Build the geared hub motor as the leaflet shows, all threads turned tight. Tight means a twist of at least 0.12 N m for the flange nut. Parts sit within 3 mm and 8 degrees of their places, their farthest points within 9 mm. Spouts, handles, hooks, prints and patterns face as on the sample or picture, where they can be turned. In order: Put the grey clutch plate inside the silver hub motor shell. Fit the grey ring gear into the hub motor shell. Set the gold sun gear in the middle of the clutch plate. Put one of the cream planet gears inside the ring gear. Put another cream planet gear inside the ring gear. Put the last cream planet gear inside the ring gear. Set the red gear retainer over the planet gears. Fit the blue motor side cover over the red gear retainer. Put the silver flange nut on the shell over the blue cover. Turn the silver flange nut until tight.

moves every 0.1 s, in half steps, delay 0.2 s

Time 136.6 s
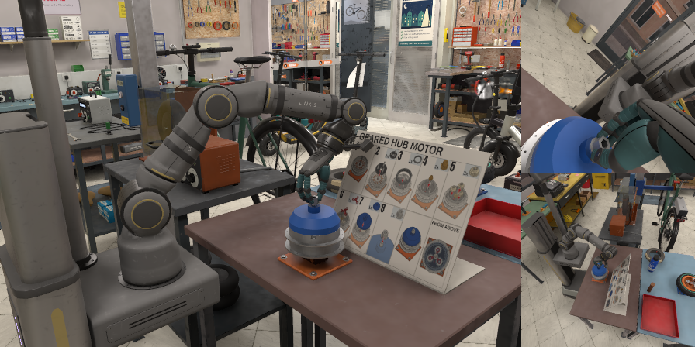C517 R528590485499600500411500454014t512525605i518551606m504551605e474535482

R501498499500470500500t500498500i500502500m500503500
R500498500500440500500t500494500i500507500m500507500
R500498500500406500500t501495500
R500498500501382499500t501497500
R500498500500370500500
R500498500500366500500
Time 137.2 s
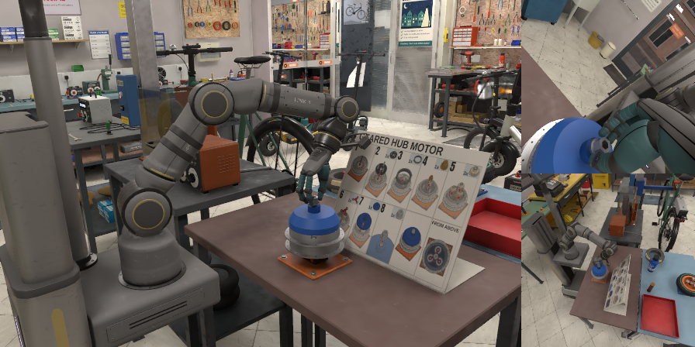C517 R528590485499600500434500425026t512520605i518558606m504558605e468530482

R501498501500366500500
R501498501500366500500
R500500500500366500500
R500500500500364500500
R500500500500364500500
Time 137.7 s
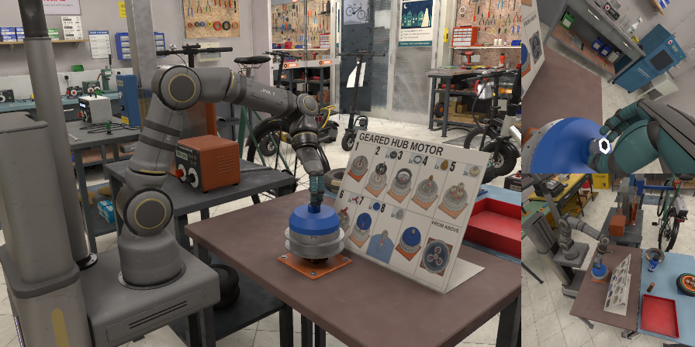C517 R528590485499600500525500403027t513520605i518559606m504559605e449521475

R500500500503366500500
R500500500503366500500
R500500500501370499500
R503498500500376497500e473504442
R503498500500382497500
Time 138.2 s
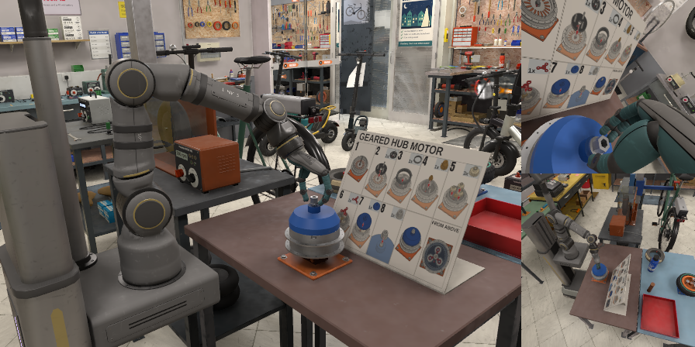C517 R527591485498600501594502467027t513520605i518559606m504559605e431519464

R503500500500384500500
R504500499500382500500e540512435
R504500499501378499500
R503498500501372499500e578526425
R503500500501368499500
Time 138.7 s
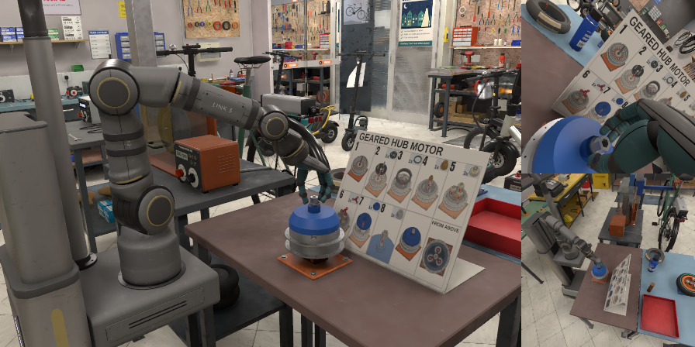C517 R527590485499600500586501550027t513520605i518559606m504559605e435521451

R503502500500364500500
R501506499500364500500
R501506499499364501500
R500506500499366501500
R501504501499366501500
